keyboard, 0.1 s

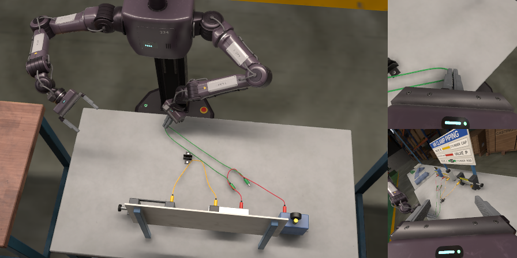R -452 1630 853, 76 39 -52, -65 36 -67, 110. L -150 1908 960, -44 83 -34, -61 0 79, 2. Base. Camera 1954, -1 90 44, 100 1 0

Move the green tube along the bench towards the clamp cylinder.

L> a5 w4 q1 x2
